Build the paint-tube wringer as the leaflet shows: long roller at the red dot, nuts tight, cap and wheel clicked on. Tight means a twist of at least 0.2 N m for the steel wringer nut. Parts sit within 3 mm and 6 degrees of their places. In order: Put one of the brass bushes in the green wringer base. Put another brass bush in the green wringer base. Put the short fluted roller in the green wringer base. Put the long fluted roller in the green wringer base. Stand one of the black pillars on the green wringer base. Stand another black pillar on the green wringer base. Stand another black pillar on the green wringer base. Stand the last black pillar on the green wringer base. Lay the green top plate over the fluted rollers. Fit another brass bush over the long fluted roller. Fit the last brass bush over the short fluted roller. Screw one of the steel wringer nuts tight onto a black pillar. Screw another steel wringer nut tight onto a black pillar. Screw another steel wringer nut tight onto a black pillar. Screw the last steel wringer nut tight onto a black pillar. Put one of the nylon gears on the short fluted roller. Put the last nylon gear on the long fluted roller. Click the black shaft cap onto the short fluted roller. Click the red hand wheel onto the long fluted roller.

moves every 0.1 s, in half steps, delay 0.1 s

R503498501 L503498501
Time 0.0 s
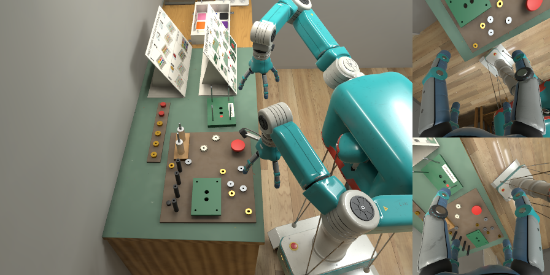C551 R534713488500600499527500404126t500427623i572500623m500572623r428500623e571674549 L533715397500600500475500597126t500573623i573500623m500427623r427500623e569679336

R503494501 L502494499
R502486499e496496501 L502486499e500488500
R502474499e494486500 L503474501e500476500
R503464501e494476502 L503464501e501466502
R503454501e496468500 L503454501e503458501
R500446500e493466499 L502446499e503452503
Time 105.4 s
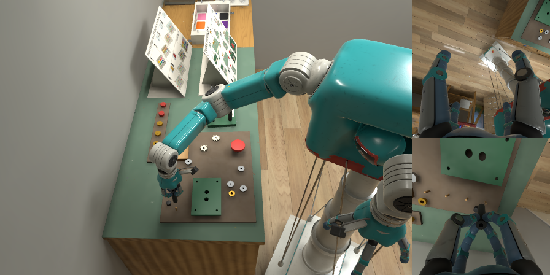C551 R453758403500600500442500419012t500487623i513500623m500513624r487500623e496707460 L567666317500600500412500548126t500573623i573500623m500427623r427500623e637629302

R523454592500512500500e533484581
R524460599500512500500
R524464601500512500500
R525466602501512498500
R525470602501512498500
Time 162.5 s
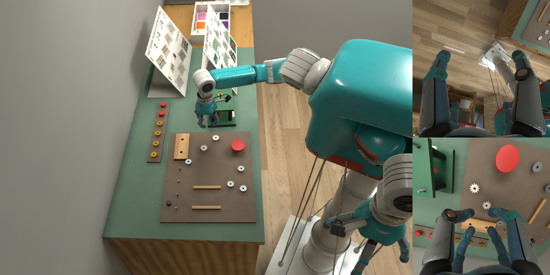C551 R483752477500600500446500416037t500475623i525500624m500525623r475500623e551708499 L567666317500600500412500548126t500573623i573500623m500427623r427500623e637629302

R556530418500492500500e520504496
R562532427498492499500
R571534432498490499500
R576536436498490499500
R578538441500492500500
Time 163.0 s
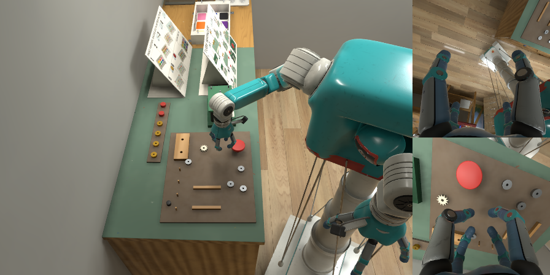C551 R500762453500600500454500411037t500475623i525500624m500525623r475500623e558713495 L567666317500600500412500548126t500573623i573500623m500427623r427500623e637629302

R575540449500494500500
R562542462500494500500
R542540475498494499500e534508483
R522532490e522506486
R508524497500498500500
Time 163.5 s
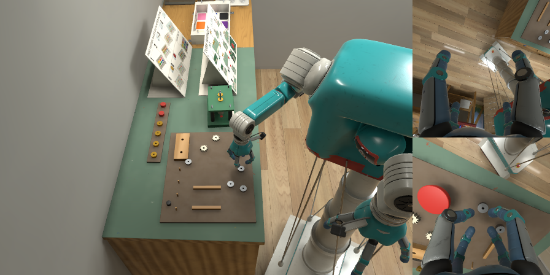C551 R516773442500600500459500409037t500475623i525500624m500525623r475500623e570716490 L567666317500600500412500548126t500573623i573500623m500427623r427500623e637629302

hold
hold
R500498500
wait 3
R497508501
R497520501
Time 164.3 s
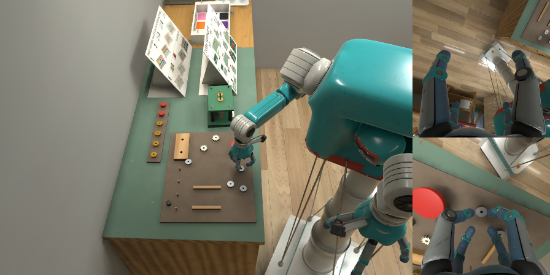C551 R516776442500600500460500408037t500475623i525500624m500525623r475500623e571716489 L567666317500600500412500548126t500573623i573500623m500427623r427500623e637629302

R497534501
R498540499
R500536500
R502526501
R502514501
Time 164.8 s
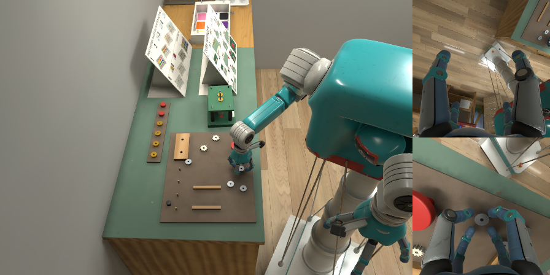C551 R516785442500600500460500408037t500475623i525500624m500525623r475500623e571718488 L567666317500600500412500548126t500573623i573500623m500427623r427500623e637629302

R500506500
R499502502
hold
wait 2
Rt500505500i494500500m500495500r506500500
hold
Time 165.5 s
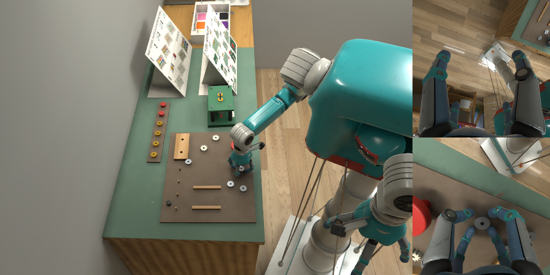C551 R516787442500600500460500408037t500475623i525500624m500525623r475500623e571718487 L567666317500600500412500548126t500573623i573500623m500427623r427500623e637629302

Rt500505500i494500500m500495500
Rt500505500i494500500m500495500r506500500
Rt500505500i494500500m500495500r506500500
R500498500t500505500i493500500m500494500r506500500
Rt500503499i494500497m500495498r505500498
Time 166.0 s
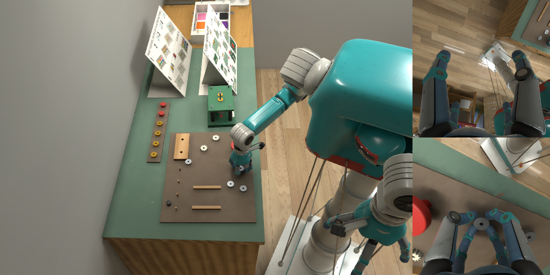C551 R516787442500600500460500408024t500482623i518500624m500519624r482500624e571718487 L567666317500600500412500548126t500573623i573500623m500427623r427500623e637629302

Rt500509495i485500492m500486493r514500492
Rt500515491i477500485m500478487r523500486
Rt500517490i474500484m500476485r525500484
R502494501t500516491i475500485
R502488501m500477486
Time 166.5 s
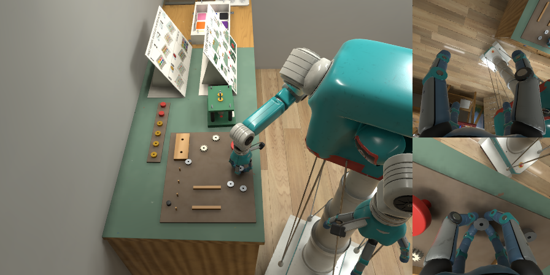C551 R515787442500600500460500408020t500484623i516500623m500517623r483500623e571718487 L567666317500600500412500548126t500573623i573500623m500427623r427500623e637629302

R498478504r524500486
R494468508500496500500
R487458523500494500500
R476446546500490500500
R469440563500488500500e485460546
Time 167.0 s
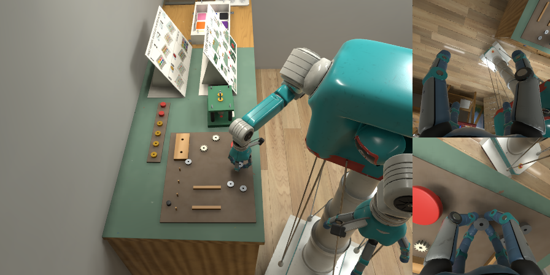C551 R514780444500600500462500408019t500484623i516500623m500517623r484500623e570716490 L567666317500600500412500548126t500573623i573500623m500427623r427500623e637629302

R468442573500486500500e487454547
R470446579498486499500e491446549
R472450584500486500500e494440546
R475452588501486498500e507454532
R481454588500486500500e524480509
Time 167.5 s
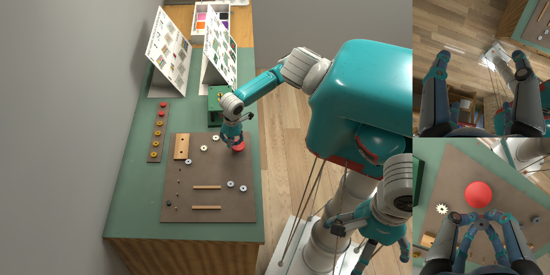C551 R506766464500600500474500404019t500484623i516500623m500517623r484500623e567703503 L567666317500600500412500548126t500573623i573500623m500427623r427500623e637629302

R487458589500486500500e534500494
R493462591500488500500e533508486
R498464594500486500500e527504490
R505468595500486500500e522498495
R508474596501484498500e520498496
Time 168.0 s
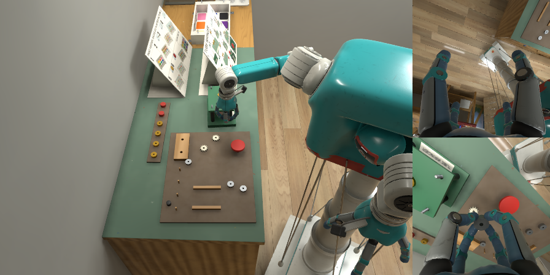C551 R503756485500600499485499401019t500484623i516500623m500517623r484500623e574701503 L567666317500600500412500548126t500573623i573500623m500427623r427500623e637629302

R514482593501484498500e517496497
R515496577502486501500e514498498
R512510556502488501500e509510491
R508518530e502518486
R504520511e501516487
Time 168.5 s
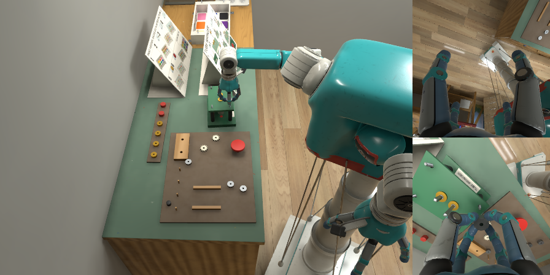C551 R506753510500600500499500400019t500484623i516500623m500517623r484500623e578701501 L567666317500600500412500548126t500573623i573500623m500427623r427500623e637629302

R501516503500498500500
hold
hold
hold
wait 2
R501500498
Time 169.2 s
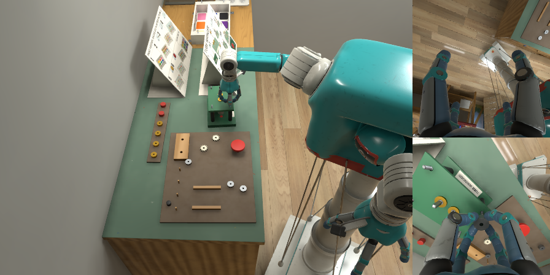C551 R507757511500600500501500400019t500484623i516500623m500517623r484500623e578703500 L567666317500600500412500548126t500573623i573500623m500427623r427500623e637629302

R503504499
R503508499
R502510501
R500510500
R500508500
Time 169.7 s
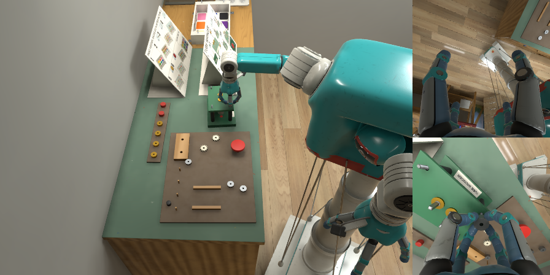C551 R507759511500600500501500400019t500484623i516500623m500517623r484500623e578704499 L567666317500600500412500548126t500573623i573500623m500427623r427500623e637629302

R500506500
hold
R500500500
hold
hold
R500506500
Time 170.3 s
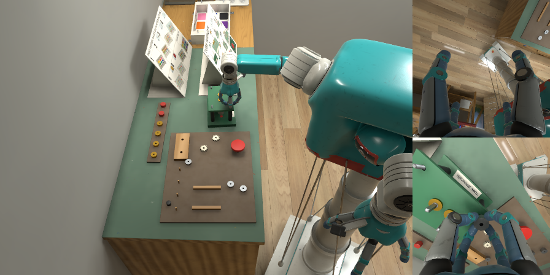C551 R507760511500600500501500400019t500484623i516500623m500517623r484500623e578704499 L567666317500600500412500548126t500573623i573500623m500427623r427500623e637629302

R500514500
R500514500
R500506500
hold
R498502499
hold
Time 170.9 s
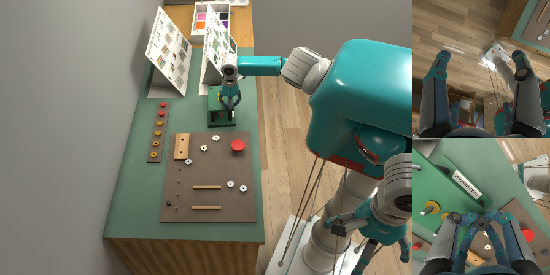C551 R507763511500600500501500400019t500484623i516500623m500517623r484500623e578705498 L568666317500600500412500548126t500573623i573500623m500427623r427500623e637629302

hold
R499502497500524500500
R499502497500550500500
R499502497500576500500e496534471
R499502497499594502500
R497502497501602503500
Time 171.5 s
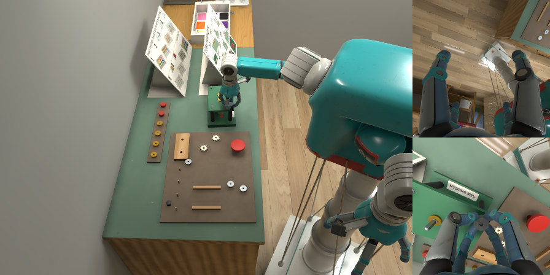C551 R507763511500600500461500408019t500484623i516500623m500517623r484500623e578708495 L568666317500600500412500548126t500573623i573500623m500427623r427500623e637629302

R497502497500606500500e485542460
R496502498500606500500
R496502498500606500500
R497500497502606501500e485528471
R495502497501606503500e490520480
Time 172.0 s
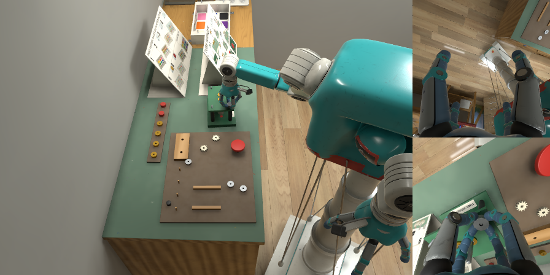C551 R507763511500600500402500479019t500484623i516500623m500516622r484500623e574718486 L568666317500600500412500548126t500573623i573500623m500427623r427500623e637629302

R495502497499604502500e492510488
R495500497499606502500e495504496
R495502497500606500500e496502498
R495500497501606503500e496506494
R494500499501604503500e494508493
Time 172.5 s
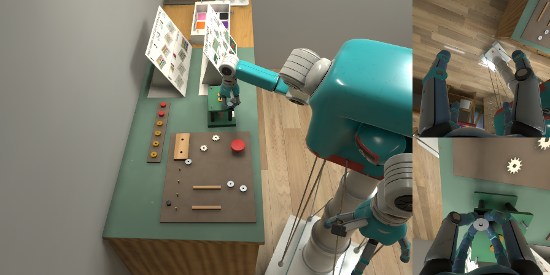C551 R507763511501600500427500568019t500484623i516500623m500516622r483500623e573721484 L568666317500600500412500548126t500573623i573500623m500427623r427500623e637629302

R494502499501606503500e495504496
R494500499502606501500e496502498
R496500500501604503500e497500501
R496500500499604502500e496502498
R496500500501604503500e494504495
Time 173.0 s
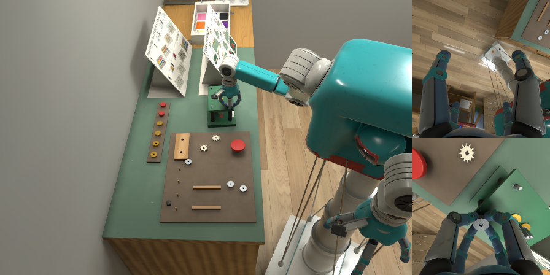C551 R507763511500600500505500600019t500484623i516500623m500517622r483500623e572721483 L568666317500600500412500548126t500573623i573500623m500427623r427500623e637629302

R495500502502606501500
R496500500502606501500e471534458
R496500500501604503500
R496500500501606503500
R496500500502606501500
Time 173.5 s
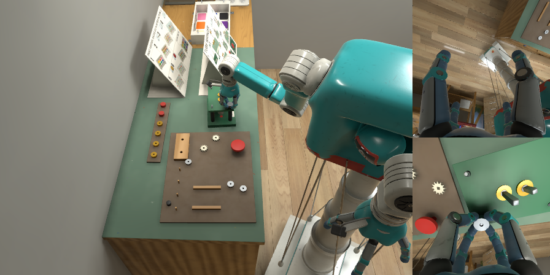C551 R507763511500600500584500554019t500484622i516500623m500517623r483500623e567727476 L568666317500600500412500548126t500573623i573500623m500427623r427500623e637629302

R496500500500604500500
R497500501500606500500
R497500501502600501500
R497500501502564501500
hold
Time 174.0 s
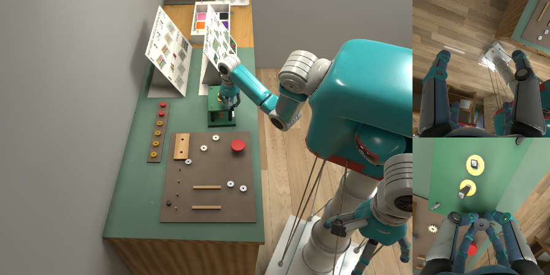C551 R507763511500600500593500463019t500484622i516500623m500517623r483500623e557733465 L568666317500600500412500548126t500573623i573500623m500427623r427500623e637629302

hold
hold
R496500498500498500500t500508496i487500494m500488495r513500494
R496500498500492500500t500499500i499500500m500499500r501500500
R498500499500480500500t500498500i501500500m500501500r498500500
R498500499500464500500t500497500i502500500m500502500r497500500e521492516
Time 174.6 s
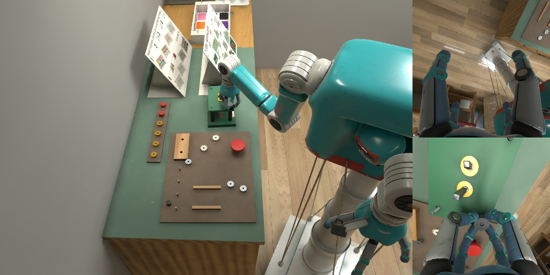C551 R507763511500600500590500456021t500484622i517500624m500518623r483500623e556733463 L568666317500600500412500548126t500573623i573500623m500427623r427500623e637629302

R498500499498436499500t500497500i502500499m500503499r496500500
R500500500498408499500t500495500i506500499m500505499r494500500
R501498503500396500500t500495501m500506500
R501496503500394500500m500505500r496500500e555462563
R502498501498394499500m500501500e562446580
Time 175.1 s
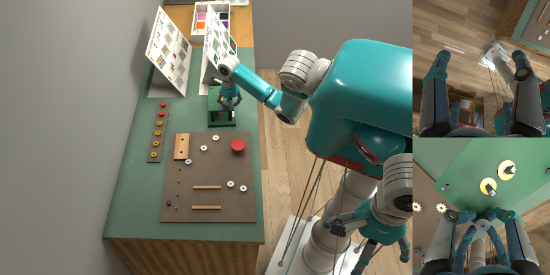C551 R507763510500600500600500509030t500479623i522500623m500523623r478500623e563730471 L567666317500600500412500548126t500573623i573500623m500427623r427500623e637629302

R504500500498396499500t500499500i501500500
R502498501498398499500i499500500m500499500
R500496500498396499500i499500500
R500498500498394499500
R502498501498394499500
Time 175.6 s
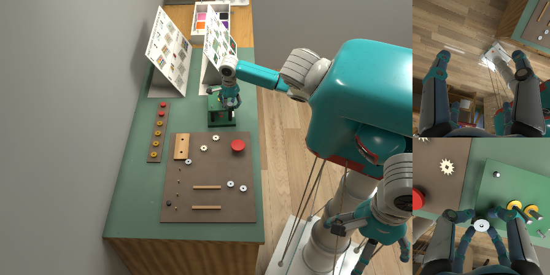C551 R507763511501600501540499592036t500476623i525500623m500525623r476500623e574718486 L567666317500600500412500548126t500573623i573500623m500427623r427500623e637629302

R501498503498396499500
R501498503498396499500e509468528
R500498500498396499500
R501498498498396499500
R502496501500394500500e505478518
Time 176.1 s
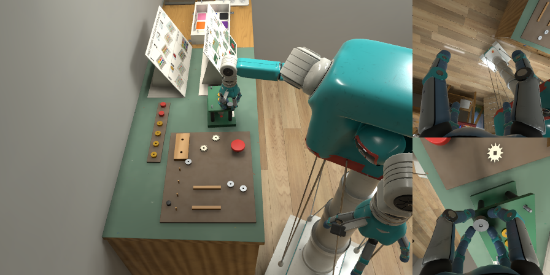C551 R507763511500600500447500585036t500476623i524500623m500525623r475500623e577708495 L567666317500600500412500548126t500573623i573500623m500427623r427500623e637629302

R502496501498394499500e503490508
R500498500498394499500e499498502
R499498502498394499500e500500500
R500498500500394500500e499502497
R500498500500396500500e499504497
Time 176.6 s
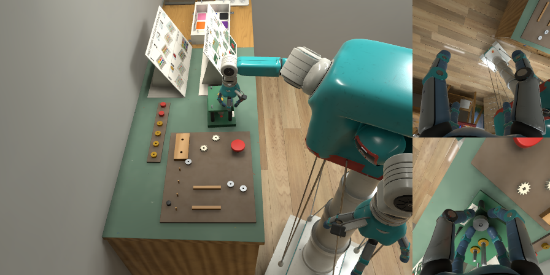C551 R507763511500600500400500503036t500476623i524500623m500525623r475500623e578705498 L567666317500600500412500548126t500573623i573500623m500427623r427500623e637629302

R500498500498394499500e499498502
R500498500498394499500e498496504
R499498502500394500500e500502500
R500498500500394500500e500506496
R500498500501396498500e499498502
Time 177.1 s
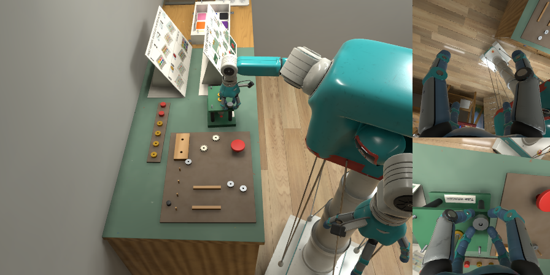C551 R507763511500600499434499425036t500476623i524500623m500525623r475500623e578705498 L567666317500600500412500548126t500573623i573500623m500427623r427500623e637629302

R500498500501394498500e499496502
R502498501498394499500e500502500
R502496501498396499500e501502498
R500498500500394500500e500500500
R500498500500402500500
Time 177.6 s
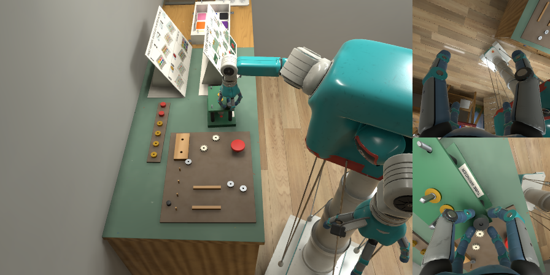C551 R507763511500600499525499403036t500476623i524500623m500525623r475500623e578705498 L567666317500600500412500548126t500573623i573500623m500427623r427500623e637629302

R500498500500438500500e499486511
hold
R500498500500496500500
hold
hold
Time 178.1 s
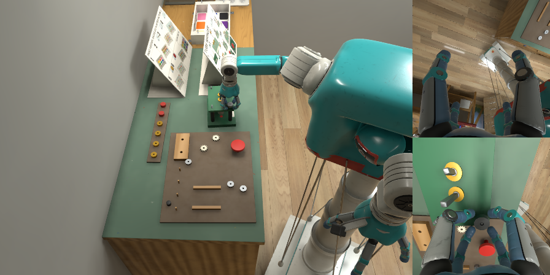C551 R507763511500600500573500432036t500476623i524500623m500525623r475500623e578703500 L567666317500600500412500548126t500573623i573500623m500427623r427500623e637629302

R502498501500502500500t500504500i496500500m500497500r504500500
Rt500505500i495500500m500496500r505500500
R500498500500504500500t500505500i495500500m500496500r505500500
R500498500500508500500t500505500i495500500m500496500r505500500
R500498500500512500500t500505500i495500500m500496500r505500500
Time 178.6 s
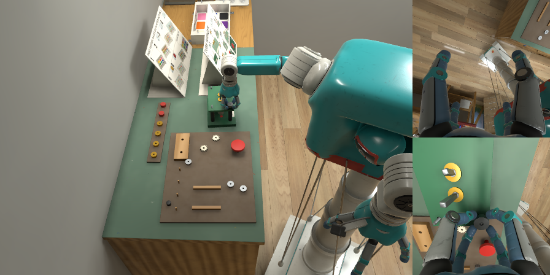C551 R507763511500600500572500431028t500480623i521500623m500522623r479500623e578703500 L567666317500600500412500548126t500573623i573500623m500427623r427500623e637629302

R500498500500520500500t500500499i500500499m500496501r505500500
R501500498500534500500t500499499i500500499m500495500r501500499
R500500500500552500500t500506497i491500496m500495497r506500497
R499498502500576500500t500514495i482500493m500488494r514500493e497532474
R500498500499598502500t500515494i480500491m500486492r517500492
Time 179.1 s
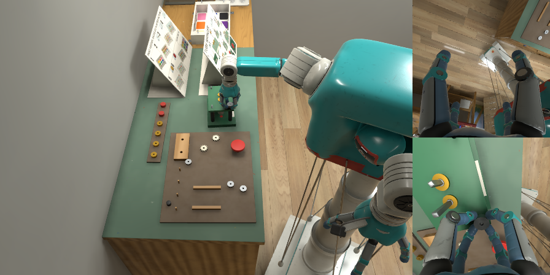C551 R507763511500600500545500411022t500482623i519500623m500518623r483500623e578706498 L567666317500600500412500548126t500573623i573500623m500427623r427500623e637629302

R500496500501608503500m500485492
R501496498502610501500t500514493i480500490m500483491r518500490e487542461
R499496497500610500500t500516492i478500488m500481489r521500488
R499496497500608500500t500517490i476500486m500479487r523500486
R499496497500610500500
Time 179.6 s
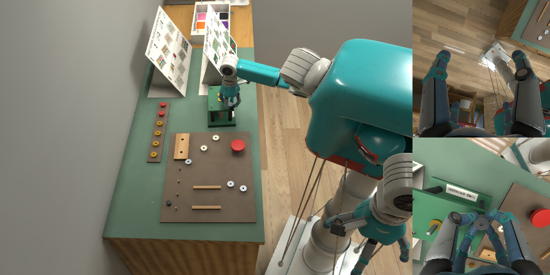C551 R507763511500600500458500409020t500484623i517500623m500517622r484500623e575716488 L567666317500600500412500548126t500573623i573500623m500427623r427500623e637629302

R499496497501610503500i476499486e490520480
R499496497501610503500t500517491i476499486r523499486e498504495
R499496497502610501500e500500500
R497496497500610500500e497500501
R497496497499610502500e499498502
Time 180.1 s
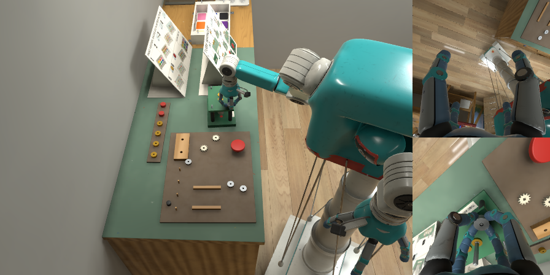C551 R507763511500600500400500498019t500484623i517500623m500516622r484500623e573720484 L567666317500600500412500548126t500573623i573500623m500427623r427500623e637629302

R496496498501608503500i477499487r523499486e500500500
R496496498501610503500e498504495
R496496498501608503500e497504497
R496496498501610503500e498502499
R496496498502608501500e497500501
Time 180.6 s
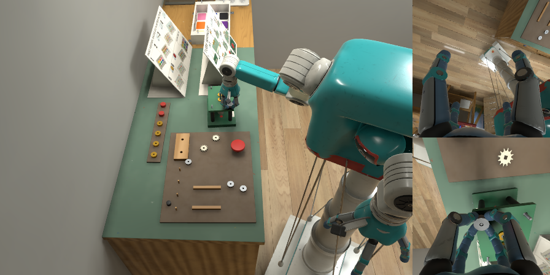C551 R507763511500600500445500584019t500484623i517500623m500517622r484500623e573721483 L567666317500600500412500548126t500573623i573500623m500427623r427500623e637629302

R496496498502610501500i477499487r523499486e499498502
R496496498501610503500i477499487r523499486e498500499
R496496498501610503500i477499487r523499486e499500502
R496496500501608503500i477499487r523499486
R496496500502610501500i477499486r523499486
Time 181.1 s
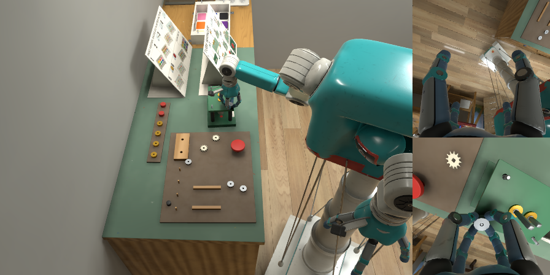C551 R507763511500600500542500591019t500484623i517500623m500517622r484500623e573721483 L567666317500600500412500548126t500573623i573500623m500427623r427500623e637629302

R496496500502610501500i477499487r523499486
R496496500502612501500i477498487r523498486
R497496501502610501500i477498487r523498486
R497494501502608501500i477498486r523498486
R497494501502610501500i477498486r523498486
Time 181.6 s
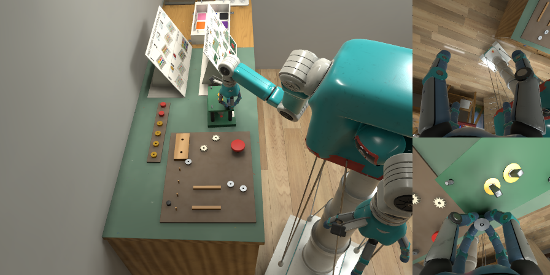C551 R507763511500600500599500511019t500484623i517500623m500517622r484500623e565729472 L567666317500600500412500548126t500573623i573500623m500427623r427500623e637629302

R497496501502604501500i477498486r523498486e462518463
R498496499502564501500i476498486r522498486
R498494499500522500500i476498486r522498486
Ri476498487r522498487
Ri476498487r522498487
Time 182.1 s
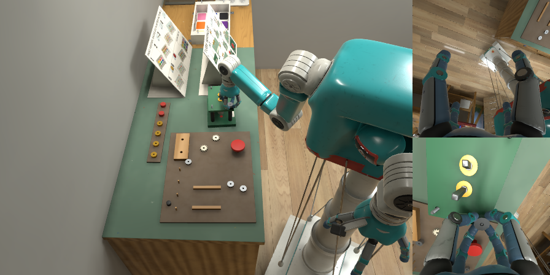C551 R507764511500600500588499453019t500484623i517500623m500517622r485500622e558733465 L567666317500600500412500548126t500573623i573500623m500427623r427500623e637629302

Rt500513494i482499491m500483491r517499491
R498496499500496500500t500504498i493500497m500494497r506500497
R500496500500492500500t500499500i501500500m500501500r499500500
R500496500500480500500t500498500i502500500m500502500r498500500
R500496500500462500500t500497500i503500500m500503500r497500500
R499496502500434500500t500496500i503500500m500504500r496500500
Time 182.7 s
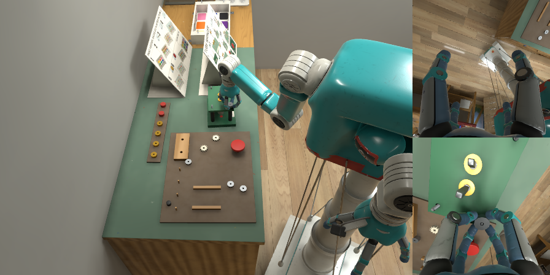C551 R507763511500600500591500459023t500482623i520500624m500519623r483500623e558732466 L567666317500600500412500548126t500573623i573500623m500427623r427500623e637629302

R499498502500410500500t500494499i505500499m500506500r494500500
R500498500500396500500
R501498503500394500500t500497500i502500500e554458565
R502498501498394499500m500500501r498500500e559440582
R504498502498394499500
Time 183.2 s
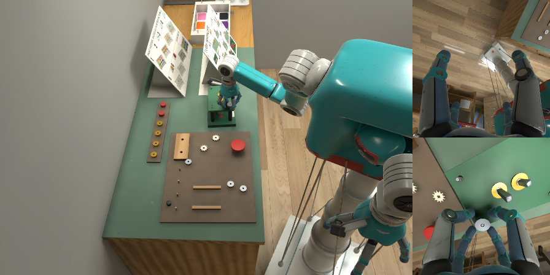C551 R507763511500600501593500538036t500476623i525500623m500525623r477500623e568726476 L567666317500600500412500548126t500573623i573500623m500427623r427500623e637629302

R502498501498394499500
R500498500498394499500
R500498500498394499500
R502498501498394499500e514468531
R502498501498394499500
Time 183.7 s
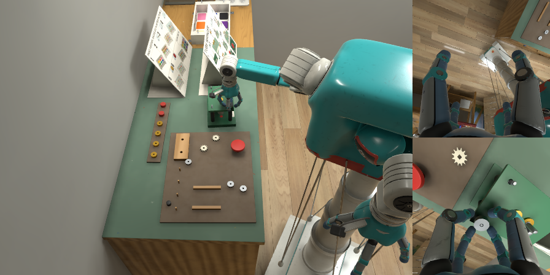C551 R507763510500600500510500600035t500475623i525500623m500524624r476500623e576714490 L567666317500600500412500548126t500573623i573500623m500427623r427500623e637629302

R500498500498394499500
R501498503498392499500
R501498503500394500500e504476520
R502498501500394500500e503490508
R501498498498392499500e501502498
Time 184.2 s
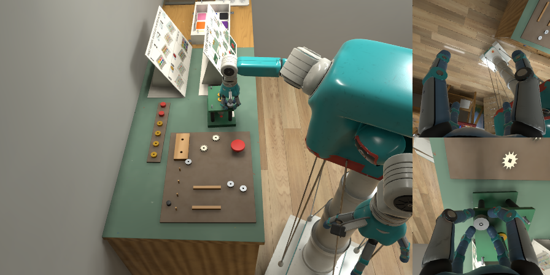C551 R507763511500600501430500571035t500475623i525500623m500524624r476500623e578705498 L567666317500600500412500548126t500573623i573500623m500427623r427500623e637629302

R498496499498392499500e498502499
R500498500498394499500e498500499
R501498503501394498500e499498502
R502498501500392500500e499498502
R500498500498394499500e499500502
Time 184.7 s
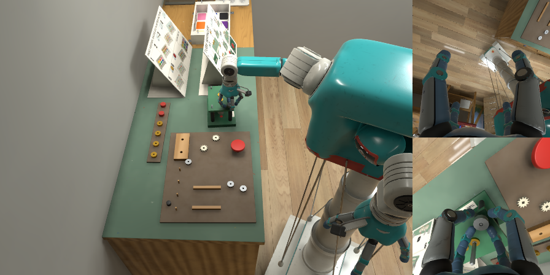C551 R507763511500600500404500471035t500475623i525500623m500524624r476500623e578705498 L567666317500600500412500548126t500573623i573500623m500427623r427500623e637629302

R500498500498394499500e499504497
R498498499500392500500e498506495
R500498500500394500500e499496502
R502498501501394498500e498496504
R501498503501392498500e500500500
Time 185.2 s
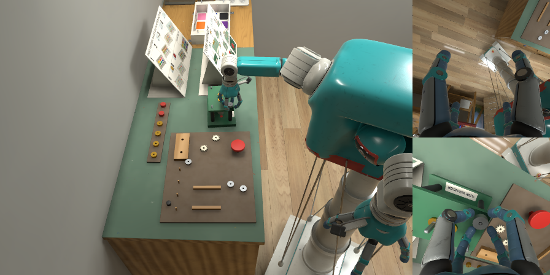C551 R507763511500600500471500404035t500475623i525500623m500524624r476500623e578705498 L567666317500600500412500548126t500573623i573500623m500427623r427500623e637629302

R500498500498394499500e498502499
R500498500498394499500e500500500
R500498500500392500500e499498502
R500498500500400500500e500494504
R500496500500436500500
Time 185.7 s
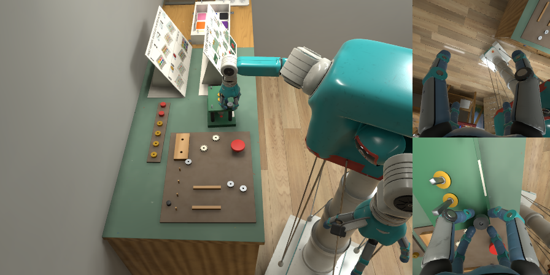C551 R507763510500600500556500417035t500475623i525500623m500524624r476500623e578705498 L567666317500600500412500548126t500573623i573500623m500427623r427500623e637629302

hold
hold
hold
Rt500505500i494500500m500494500r504500501
R502498501500502500500
R501498503500504500500t500505500i494500500m500494500r505500500
